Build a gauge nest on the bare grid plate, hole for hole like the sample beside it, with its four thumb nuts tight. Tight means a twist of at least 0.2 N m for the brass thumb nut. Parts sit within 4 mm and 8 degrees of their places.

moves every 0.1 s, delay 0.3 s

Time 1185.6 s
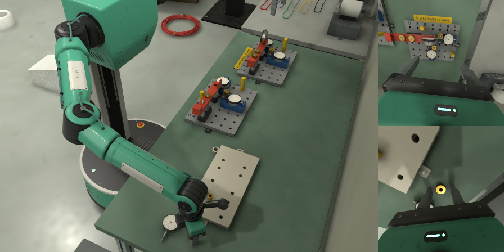C545 R500759387499600500533500406046e422681434 L599694624500600500554500584110e544665695

hold
hold
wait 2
R499491501
R499482504500499499500
R500474515500496499500
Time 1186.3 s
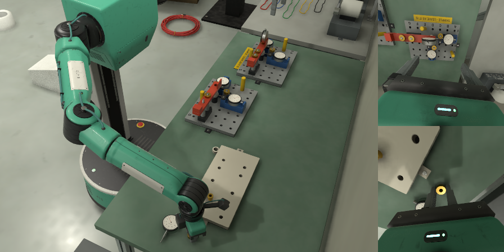C545 R500759387499600500533500406024e423681434 L599694624500600500554500584110e544665695

R501472527500492500500
R502473539500488500500
R503478547501486501500
R503483551501485501500e494489499
R504485552501485500500e496488500
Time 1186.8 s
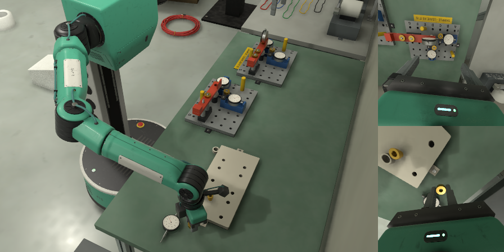C545 R501750393500600499539500408024e418676432 L598694624500600500554500584110e544665695

R504486552501485500500e499492500 Le502498497
R504485552501485500500
R503485552501485500500
R503487552500484500500
R504486552500484500500
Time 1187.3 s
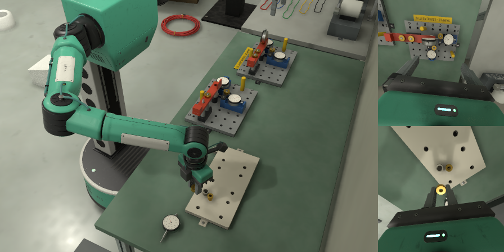C545 R504740420499600499563500422024e412670432 L599694624499600500554500584110e544666695

R504486552501485501500
R504485552501485501500e519490505
R504486551501484500500
R503486551500485500500
R503486552500485500500
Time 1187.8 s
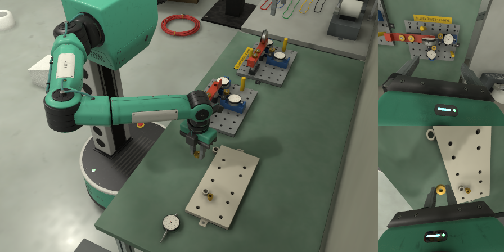C545 R507733449499600499583500444024e416667432 L599694624500600500554500584110e544665695

R504486551501485500500
R504486551501485500500
R503486551500484500500e530490513
R503487551500484500500e531489515
R503491550501485500500e531493516
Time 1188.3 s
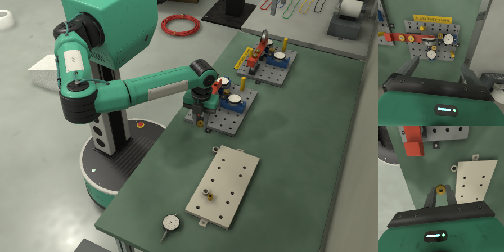C545 R510725477499600500596501471024e427662436 L599694624500600500554500584110e544665695

R503497547501486500500
R502506537501489500500
R501515526500492500500
R500516513500496499500
R499512505
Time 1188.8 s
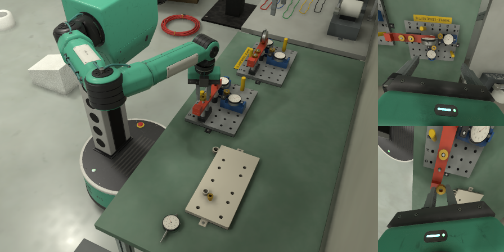C545 R513720505499600500600501500024e444657444 L599694624500600500554500584110e544665695

R498506500
hold
hold
hold
hold
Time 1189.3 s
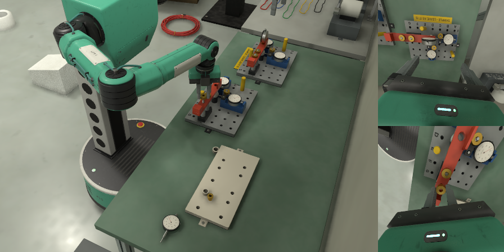C545 R514727513500600500600500507024e449661446 L599694624500600500554500584110e544665695

hold
R498499499
hold
R499499499
hold
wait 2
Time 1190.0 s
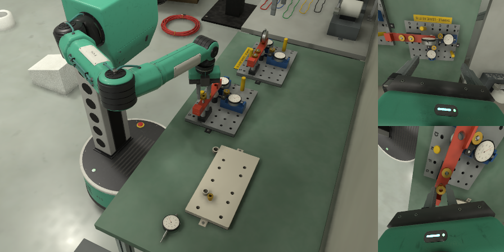C545 R513727512500600500600500507024e449661446 L599694624500600500554500584110e544665695

R498501500
R498504499500499500500
R499505499
R499504500
R499504500
R499505500
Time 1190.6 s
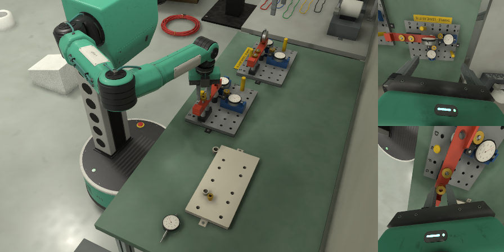C545 R513728512500600500600501508024e449662446 L599694624500600500554500584110e544665695

R499505500
R498504499
R498504499
R499505499
R499499500
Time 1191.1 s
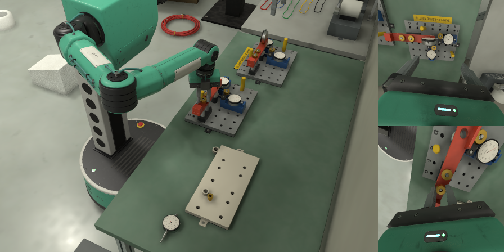C545 R514731512499600500600501508024e449663446 L599694624500600500554500584110e544665695

hold
hold
hold
hold
hold
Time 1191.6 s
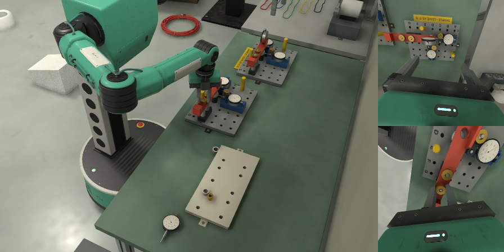C545 R514731512499600500600501508024e449664446 L599694624499600500554500584110e544665695

R499499499501521500500
R499499499500542500500
R498499500500549500500
R498499500500549500500e501497501
R499499500500549500500
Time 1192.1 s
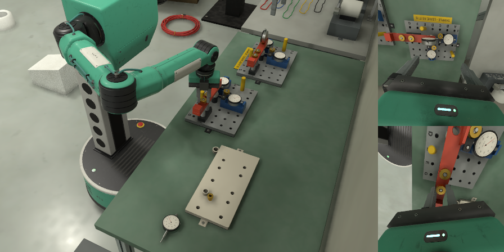C545 R514731512499600500599501486024e449664446 L599694624500600500554500584110e544665695

R499499499500549500500
R499499499500549500500
R499499500500549500500e501494502
R499499500500549500500
R498499500500549500500
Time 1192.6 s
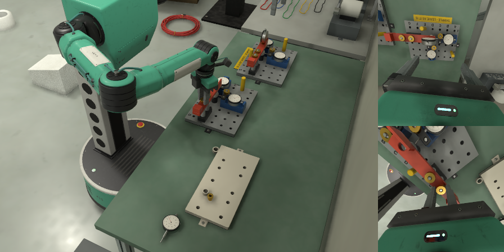C545 R514731512500600500547500412024e449662446 L599694624500600500554500584110e544665695

R498499499500549500500
R499499499500549500500
R499499499500549500500
R499499499500549500500
R499499499500549500500e502495502
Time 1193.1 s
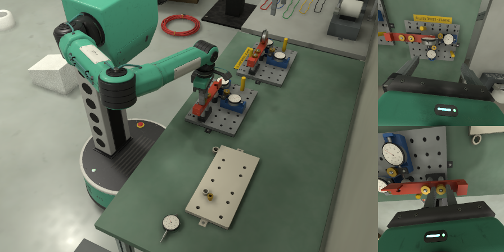C545 R514731512500600500457500410024e449660446 L599694624500600500554500584110e544665695

R499499500500549500500
R498499500500549500500
R498499499500546500500
R499499499500528500500
R499499499500510500500
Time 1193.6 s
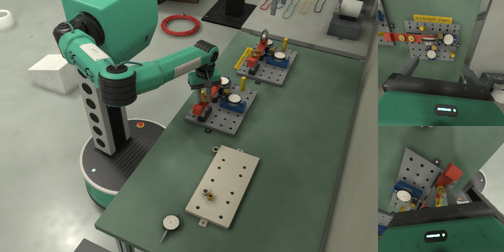C545 R514731512500600500402500482024e449658447 L599694624499600500554500584110e544665695

hold
hold
R498499499500500500510
R498499499500500500507
R499499500
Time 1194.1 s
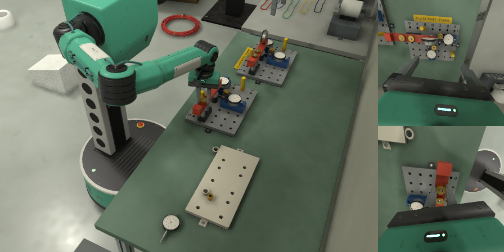C545 R514731512500600500401500516024e449658447 L599694624500600500554500584110e544665695

hold
R499498500500498500500
R498493500500492500500
R498489500500482500500e500495501
R498492500500467500500e500496501
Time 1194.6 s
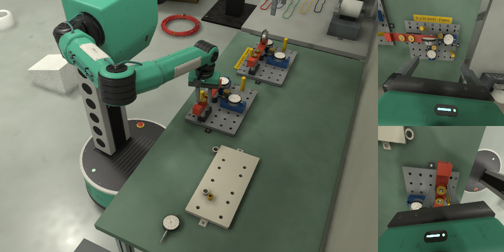C545 R514731512500600500401500516031e449658447 L599694624500600500554500584110e544665695

R499497500500454500500
R499499499500448499500
R499499499500446499500
R498499500500447500500
R498500500500447500500e501503500
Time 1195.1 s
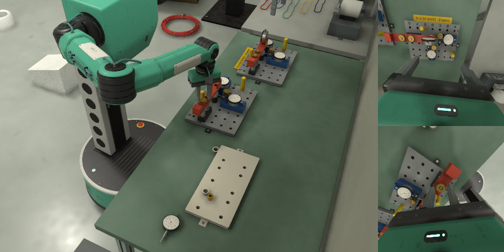C545 R514728512499600500409499459031e449657447 L599694624500600500554500584110e544665695

R499500500500447500500
R499499500500446500500
R499499500501446499500
R499499499501447499500
R498500499500447500500e501503500
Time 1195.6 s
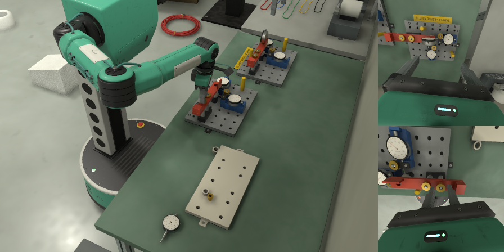C545 R514728512499600500487499401031e449659447 L599694624500600500554500584110e544665695

R498499500500447500500
R499499500500447500500
R499499500500447500500
R499499500500447499500e500501500
R498500499500446499500
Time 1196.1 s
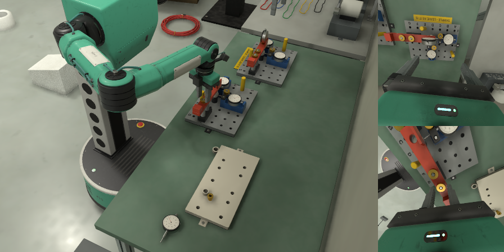C545 R513728512499600500578500437031e449662446 L599694624500600500554500584110e544665695

R498499499500447500500
R499499500500447500500
R499500500500446500500
R499500500500446500500e502502501
R499499500500446500500
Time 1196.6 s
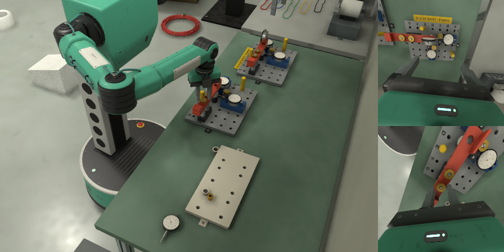C545 R514728512500600500594500534031e449664446 L599694624500600500554500584110e544665695

R498499500500447500500
R498499500500447500500
R499500499500449500500e501503500
R499505499500461500500
R498510500500475500500
